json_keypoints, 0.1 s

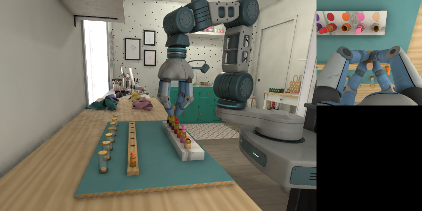R 442 70 165, 1 0 -100, 54 84 1, 10, tips 0 -14 157, 15 0 157, 0 15 157, -14 0 157. Base. Camera 466 597 282, 5 -98 -20, -100 -5 2
{"arm": {"points": [440.1, 70.2, 285.4, 433.5, 57.7, 165.4, 449.6, 82.5, 165.5], "thumb": [0.0, -13.7, 156.9], "index": [14.8, 0.0, 156.6], "middle": [0.0, 14.8, 157.5], "ring": [-14.0, 0.0, 156.9]}, "base": [0.0, 0.0, 0.000]}

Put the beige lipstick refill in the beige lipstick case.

{"arm": {"points": [403.7, 76.6, 282.4, 398.5, 68.3, 162.4, 409.4, 85.1, 162.4], "thumb": [0.0, -4.0, 152.2], "index": [1.1, 0.0, 148.8], "middle": [0.0, -1.0, 148.5], "ring": [0.8, 0.0, 149.0]}, "base": [0.1, 0.0, -0.001]}
